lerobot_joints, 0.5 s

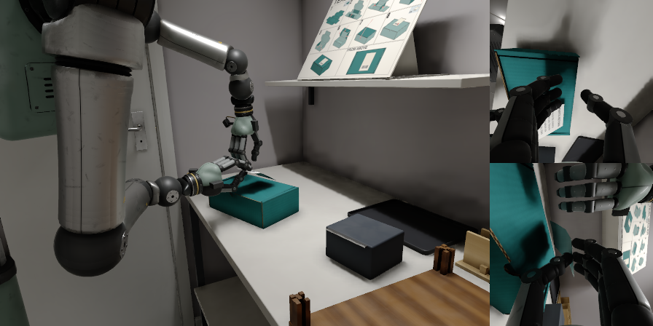R joints -11 -5 -49 94 59 10 -7, 515 -27 921, 98 -20 1, -1 0 100, 0, tips 0 -7 142, 23 10 147, 0 7 145, -23 10 147. L joints 101 4 -126 70 -59 17 -26, 631 53 922, 8 1 -100, 100 -6 8, 29, tips 0 24 145, 23 -23 147, 0 -23 147, -23 -23 147. Torso joints 786. Base. Camera -128 -653 1186, 70 67 -26, 68 -73 -6
{"right_j1.pos": -11.0, "right_j2.pos": -5.2, "right_j3.pos": -49.0, "right_j4.pos": 94.2, "right_j5.pos": 58.8, "right_j6.pos": 10.2, "right_j7.pos": -6.5, "right_grip.pos": 0, "right_thumb_x.pos": 0.0, "right_thumb_y.pos": -6.6, "right_thumb_z.pos": 141.9, "right_index_x.pos": 23.0, "right_index_y.pos": 10.2, "right_index_z.pos": 146.6, "right_middle_x.pos": 0.0, "right_middle_y.pos": 6.8, "right_middle_z.pos": 145.4, "right_ring_x.pos": -23.0, "right_ring_y.pos": 10.3, "right_ring_z.pos": 146.7, "left_j1.pos": 100.5, "left_j2.pos": 4.4, "left_j3.pos": -125.6, "left_j4.pos": 69.6, "left_j5.pos": -58.8, "left_j6.pos": 17.2, "left_j7.pos": -25.5, "left_grip.pos": 23, "left_thumb_x.pos": 0.0, "left_thumb_y.pos": 24.0, "left_thumb_z.pos": 144.7, "left_index_x.pos": 23.0, "left_index_y.pos": -22.7, "left_index_z.pos": 146.9, "left_middle_x.pos": 0.0, "left_middle_y.pos": -23.0, "left_middle_z.pos": 146.8, "left_ring_x.pos": -23.0, "left_ring_y.pos": -22.8, "left_ring_z.pos": 146.8, "t1.pos": 786.3, "forward.pos": 0.0, "left.pos": 0.0, "turn_left.pos": 0.0}

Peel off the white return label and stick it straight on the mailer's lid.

{"right_j1.pos": -11.2, "right_j2.pos": -5.9, "right_j3.pos": -48.7, "right_j4.pos": 94.3, "right_j5.pos": 58.7, "right_j6.pos": 7.7, "right_j7.pos": -7.8, "right_grip.pos": 0, "right_thumb_x.pos": 0.0, "right_thumb_y.pos": -2.5, "right_thumb_z.pos": 140.2, "right_index_x.pos": 23.0, "right_index_y.pos": 9.9, "right_index_z.pos": 146.5, "right_middle_x.pos": 0.0, "right_middle_y.pos": -2.5, "right_middle_z.pos": 140.9, "right_ring_x.pos": -23.0, "right_ring_y.pos": 10.7, "right_ring_z.pos": 146.8, "left_j1.pos": 100.5, "left_j2.pos": 4.4, "left_j3.pos": -125.6, "left_j4.pos": 69.6, "left_j5.pos": -58.8, "left_j6.pos": 17.1, "left_j7.pos": -25.5, "left_grip.pos": 23, "left_thumb_x.pos": 0.0, "left_thumb_y.pos": 24.5, "left_thumb_z.pos": 144.8, "left_index_x.pos": 23.0, "left_index_y.pos": -23.0, "left_index_z.pos": 146.4, "left_middle_x.pos": 0.0, "left_middle_y.pos": -22.9, "left_middle_z.pos": 146.9, "left_ring_x.pos": -23.0, "left_ring_y.pos": -22.8, "left_ring_z.pos": 146.9, "t1.pos": 786.3, "forward.pos": 0.0, "left.pos": -0.2, "turn_left.pos": 0.0}
